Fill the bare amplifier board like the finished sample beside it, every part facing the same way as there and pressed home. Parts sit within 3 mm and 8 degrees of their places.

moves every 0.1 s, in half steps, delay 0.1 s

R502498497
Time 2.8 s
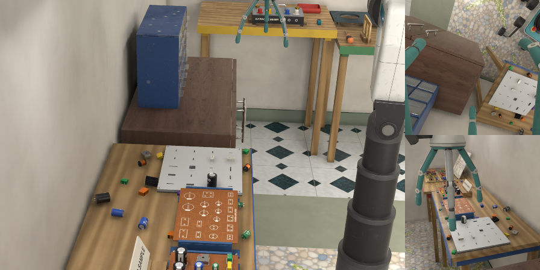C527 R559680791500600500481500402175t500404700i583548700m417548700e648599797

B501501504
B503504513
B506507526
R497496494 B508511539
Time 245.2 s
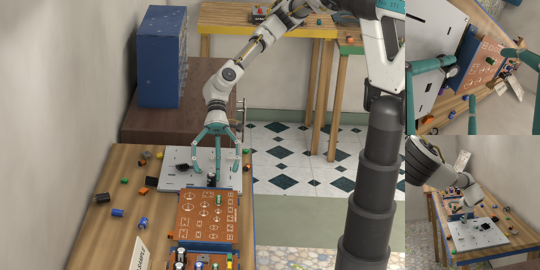C527 R517745664500561421489421439098t500460698i554531699m445532699e574654775

hold
hold
hold
hold
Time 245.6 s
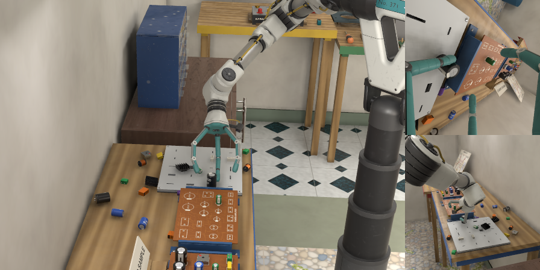C527 R517745664500561421489421439098t500460698i554531699m445532699e574654775

hold
hold
hold
hold
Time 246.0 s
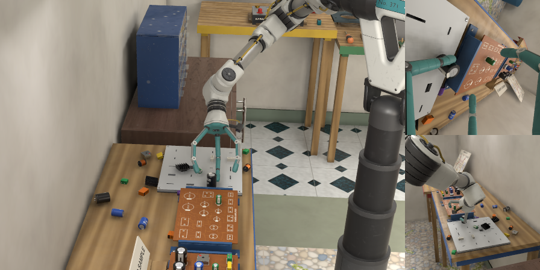C527 R517745664500561421489421439098t500460699i554531699m445532699e574654775

hold
hold
hold
hold
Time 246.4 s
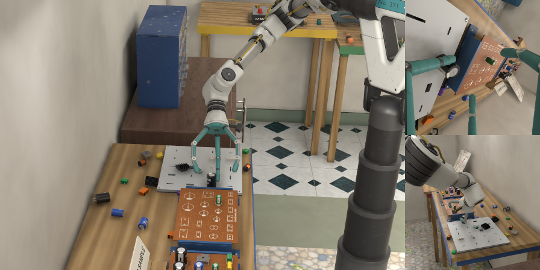C527 R517745664500561421489421439098t500460699i554531699m445532699e574654775

hold
hold
hold
hold
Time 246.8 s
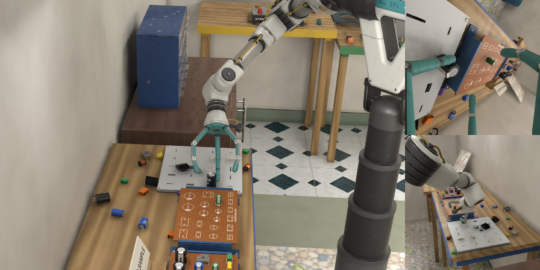C527 R517745664500561421489421439098t500460699i554531699m445532699e574654775

hold
hold
hold
hold
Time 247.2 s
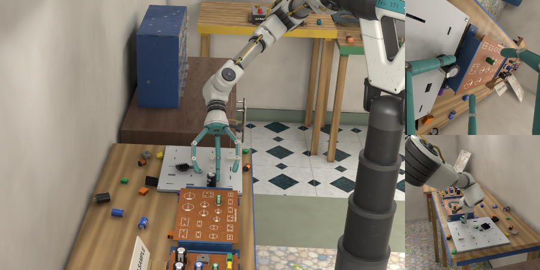C527 R517745664500561421489421439098t500460699i554531699m445532699e574654775

hold
hold
hold
hold
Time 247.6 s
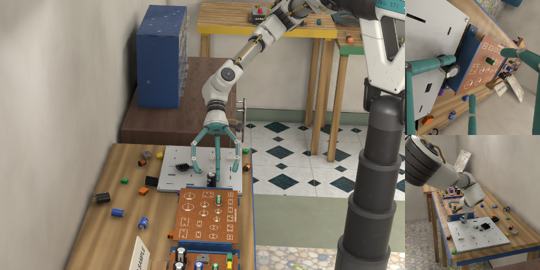C527 R517745664500561421489421439098t500459699i554531699m445532699e574654774

hold
hold
hold
hold
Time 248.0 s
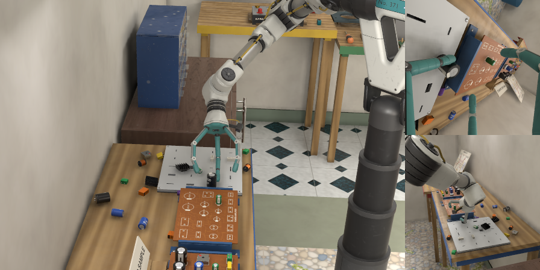C527 R517745664500561421489421439098t500459699i554531699m445532699e574654775

hold
hold
hold
hold
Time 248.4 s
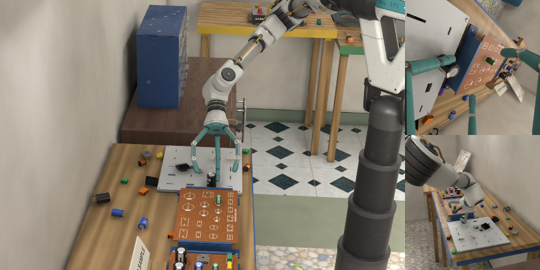C527 R517745664500561421489421439098t500459699i554531699m445532699e574654775

hold
hold
hold
hold
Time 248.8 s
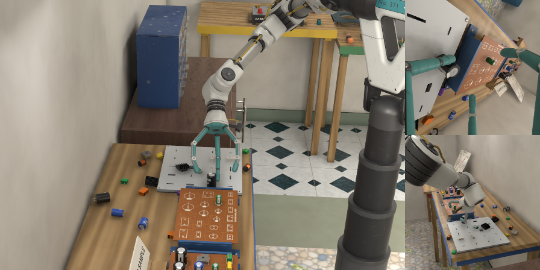C527 R517745664501561421489421439099t500459699i554531699m445532699e574654775

hold
hold
R444492501
R444492498
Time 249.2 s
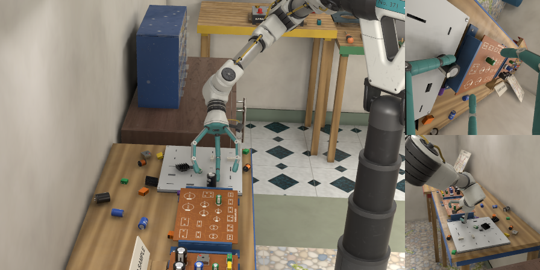C527 R517745664500561421489421439099t500459699i554531699m445532699e574654775

R443492495
R444492494
R443492491
hold
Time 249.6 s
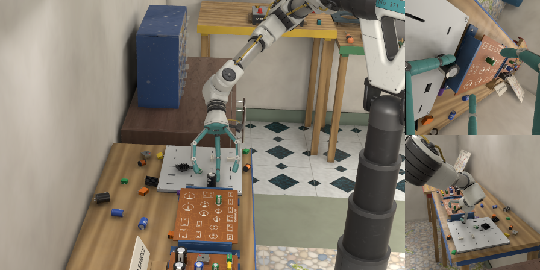C527 R517745664500561421489421439099t500458698i554531699m445532699e574654774

hold
hold
hold
hold
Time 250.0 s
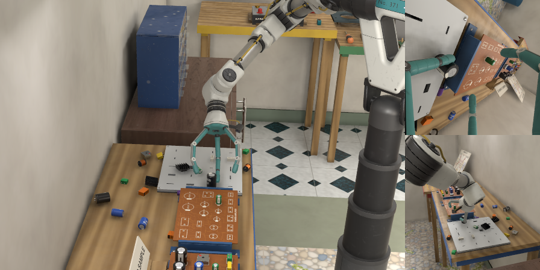C527 R517745663500561421489422439099t500458698i554531699m445532699e573654774

hold
hold
hold
hold
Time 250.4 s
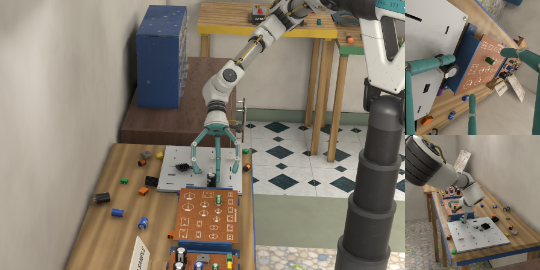C527 R517745663500561421489421439099t500458698i554531699m445532699e573654774

R462492502
R478492502
R493492505e519490511
R504492505t500505500
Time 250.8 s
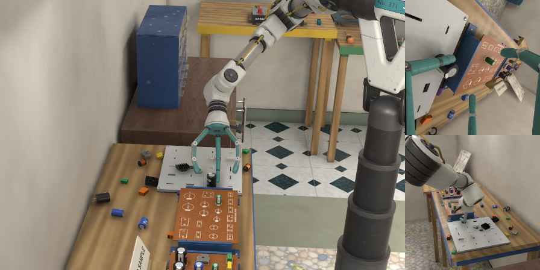C527 R517745663498561421490421439099t500459699i554531699m445532699e575654775

R509492505
R511492504
R511494501t500503500
Rt500503500
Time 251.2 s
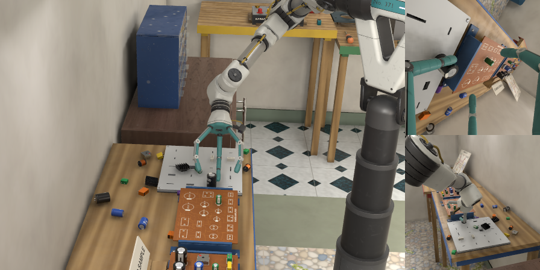C527 R518744664496560420495420440097t500462699i554531699m445532699e578652776

hold
Rt500502501
hold
Rt500501500
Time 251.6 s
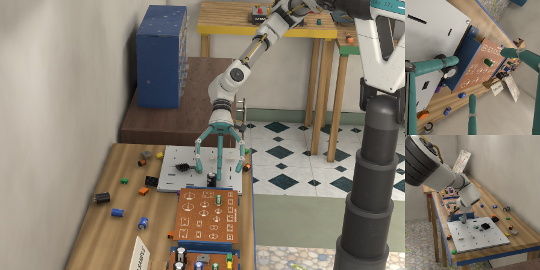C527 R519744664496561421497421439095t500465700i554531699m445532699e578651777

hold
hold
R502498497
hold
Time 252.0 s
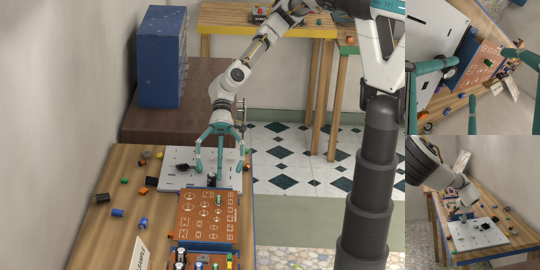C527 R519744664496561421497421439094t500466699i554531699m445532699e578651777

hold
hold
hold
hold
hold
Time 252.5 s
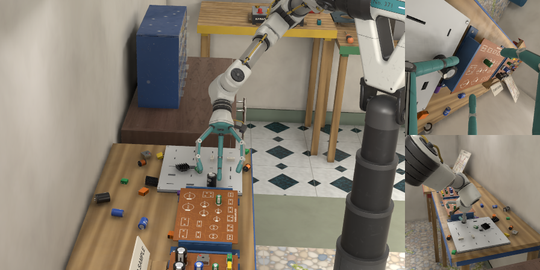C527 R519744664496561421497421439094t500466699i554531699m445532699e578651777

hold
hold
hold
hold
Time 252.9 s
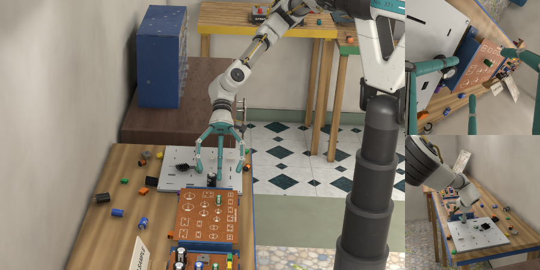C527 R519744664496561421497421439094t500466699i554531699m445532699e578651777

hold
hold
hold
hold
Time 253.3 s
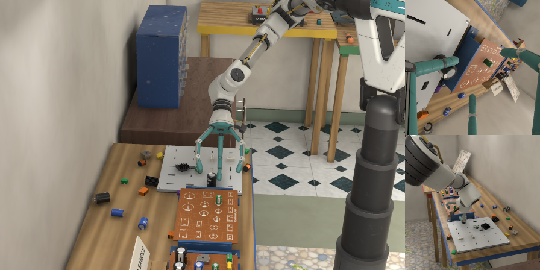C527 R519744664496561421497421439094t500466699i554531699m445532699e578651777

hold
R502496513
R501496526
R495496536
R488496537
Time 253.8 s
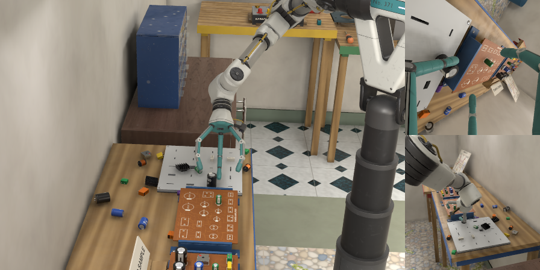C527 R519744666496561421497421439094t500466699i554531699m445532699e579651777

R476496526
R472496514
R477498501
R486498492
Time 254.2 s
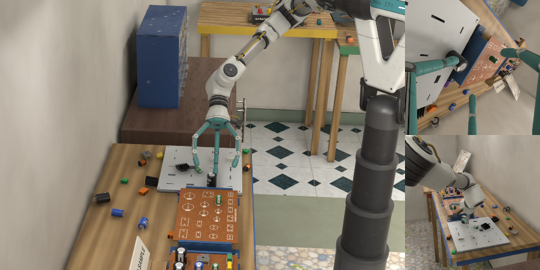C527 R516744671496561421497421439094t500466699i554531699m445532699e581651777

R497498489
R500498488
hold
Rt500501500
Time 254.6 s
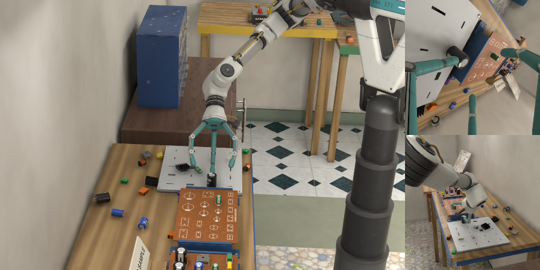C527 R514744670496561421497421439094t500465699i554531699m445532699e579652777

Rt500502501
Rt500503501
hold
hold
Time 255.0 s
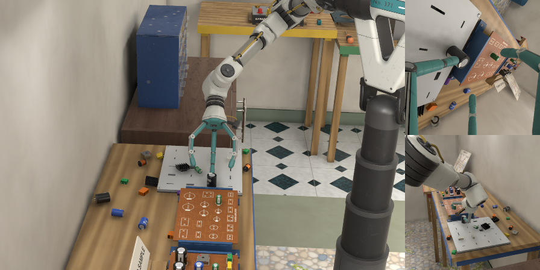C527 R514744670496561421497421439094t500466700i554531699m445532699e579652777

hold
hold
hold
hold
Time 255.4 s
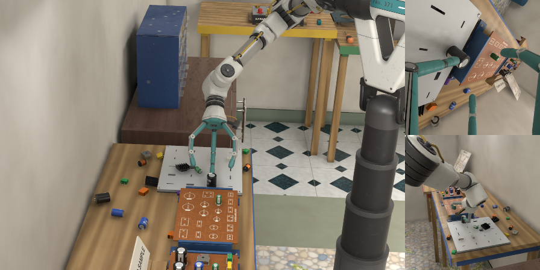C527 R514744670496561421497421439093t500467700i554531699m445532699e579652777

R502498492
R501498489
R502498485
R501498482
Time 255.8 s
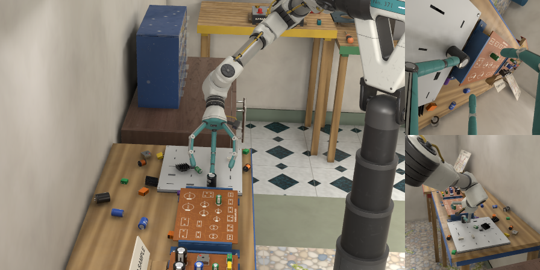C527 R514744670496561421497421439094t500466700i554531699m445532699e579651777

R502498480
R501498478e490506494
hold
hold
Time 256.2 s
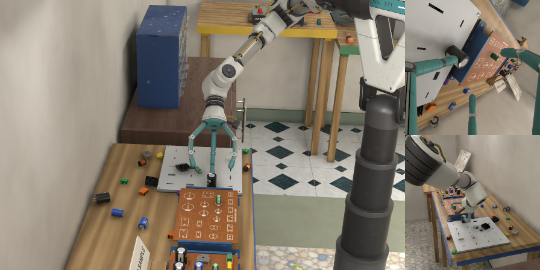C527 R514744669496562422497421438096t500463700i554531699m445532699e577651777

hold
Rt500506500
hold
Rt500506501
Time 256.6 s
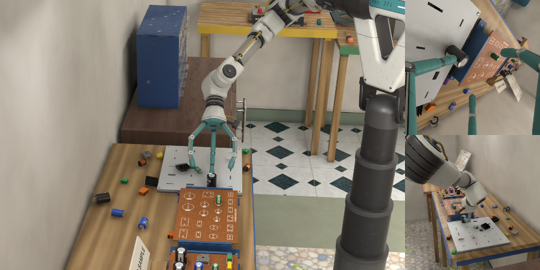C527 R514744669496562422497422438097t500461700i554531699m445532699e576650777

Rt500505501
hold
hold
Rt500506500
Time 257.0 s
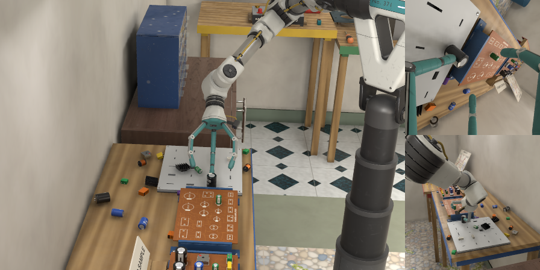C527 R514743669496562422497422438099t500459701i554531699m445532699e576649777

hold
Rt500505501
hold
hold
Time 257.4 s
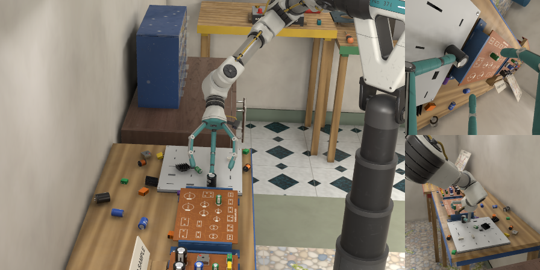C527 R514743669496562422497422438099t500458701i554531699m445532699e576649777

Rt500506500
Rt500506500
R503502486t500505501
R504502498
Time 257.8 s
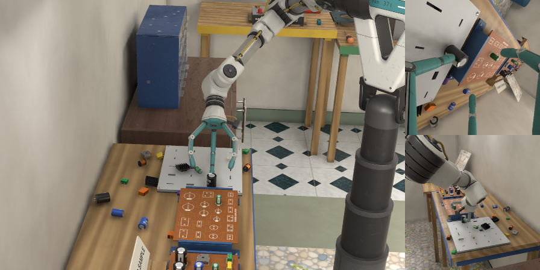C527 R514743668496563422497422438100t500458702i554531699m445532699e576649777

R505502512
R502506517
R497510517
R485516510
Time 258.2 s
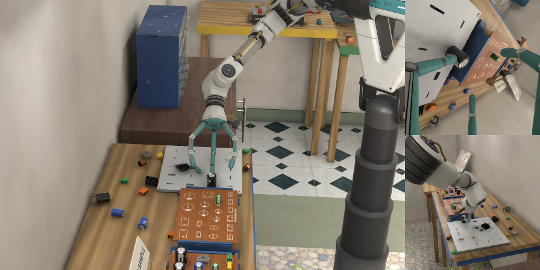C527 R514744670496562421497421438097t500462703i554531699m445532699e578650777

R477520501
R474520490
R478514483
R494508483
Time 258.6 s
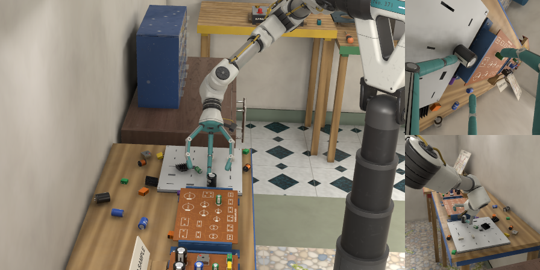C527 R511747671496561421497420439096t500462703i554531699m445532699e577654775

R509502489
R522500494
R529498498
R534498496e512494507
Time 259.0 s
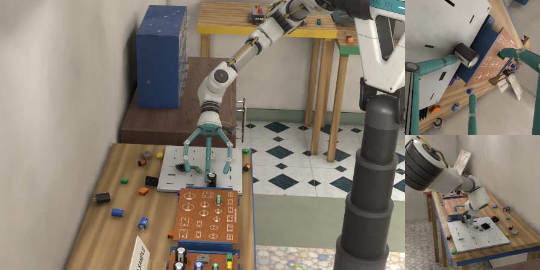C527 R510748669496561421497421439097t500461703i554531699m445532699e576655774

R538498494
R537498491
R531496490
R524498490
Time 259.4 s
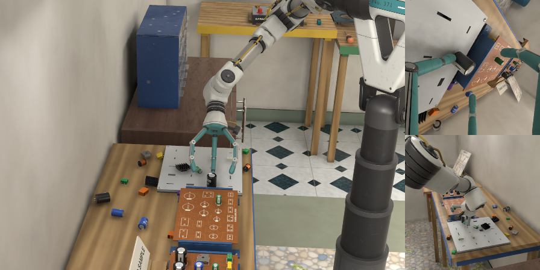C527 R515748669496561421497421439099t500459703i554531699m445532699e578653776

hold
hold
hold
hold
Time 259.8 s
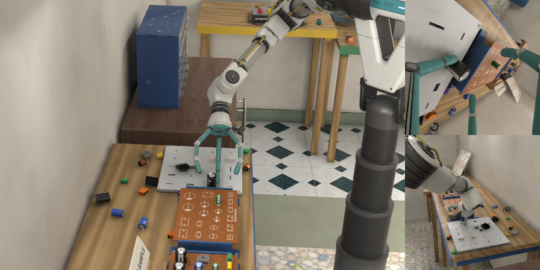C527 R518748668496561421497421439097t500462703i554531699m445532699e580653776

hold
hold
hold
hold
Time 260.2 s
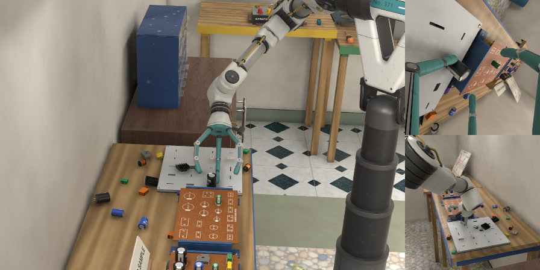C527 R518748668496561421497421439097t500462703i554531699m445532699e580653776

hold
R502496513
R500494525
R483496534
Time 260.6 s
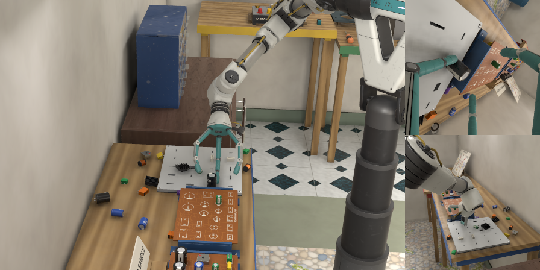C527 R518748669496561421497421439097t500462703i554531699m445532699e580653776

R462498531
R446500518
R443498500
R460498493e466508487
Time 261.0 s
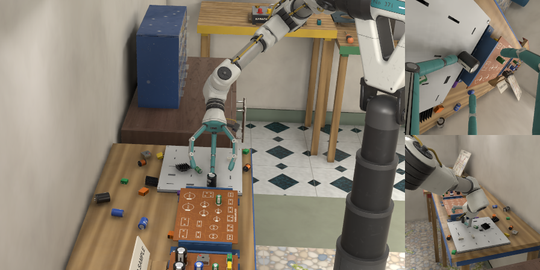C527 R513748674496561421497421439096t500462703i554531699m445532699e580654776

R481498494
hold
hold
hold
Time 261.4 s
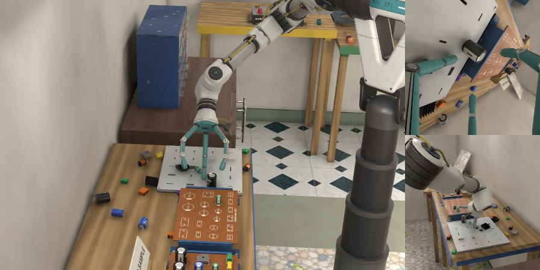C527 R508748674496561421497421439096t500462703i554531699m445532699e576655775

R501498498
Rt500536497i472484477m528484477
Ri456475446m544475446
Rt500528497i468482450m535480450
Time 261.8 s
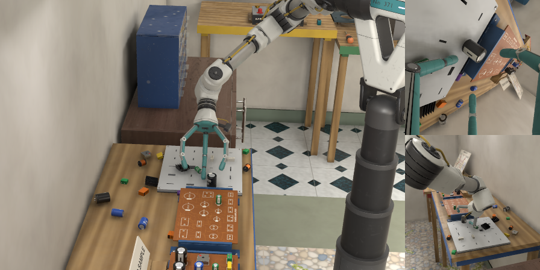C527 R507748674496561421497421439078t500471703i546526696m454527696e576655774

Rt500509498m510494471
hold
Rm498501499
hold
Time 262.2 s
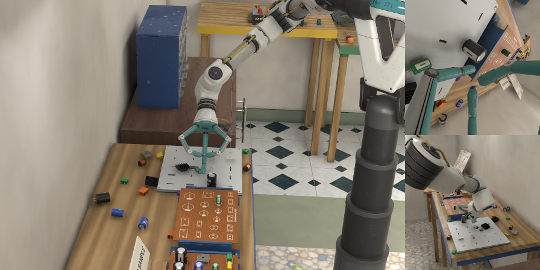C527 R507748674496561421497421439008t500500700i514508646m487508646e576655774

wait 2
R505514496
R508526493
R515524494
R519512495
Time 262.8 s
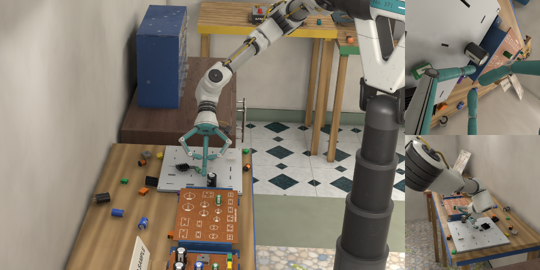C527 R508751673496561421497421439009t500500699i514508646m486508646e576656774

R525504496
R531500497
R534498496
R544500495
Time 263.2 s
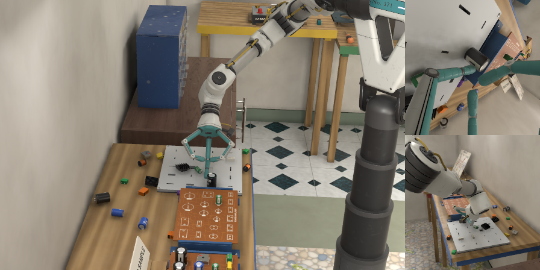C527 R510752673495561421497421439009t500500699i514508646m486508646e578657774

R550500494
R551500492
Rt500502500
R524496482t500504500
